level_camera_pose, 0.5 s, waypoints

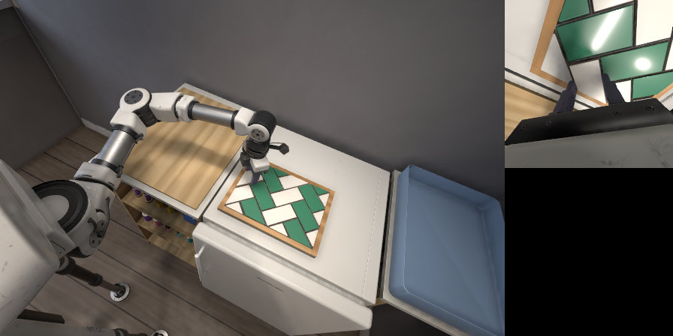R 81 649 459, 0 100 0, 34 0 -94, 47. Base. Camera 1537, 10 80 60, 99 -13 0
R520662365500600500534500406047 B500500500

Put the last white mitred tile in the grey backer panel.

R520663365500600500534500406057
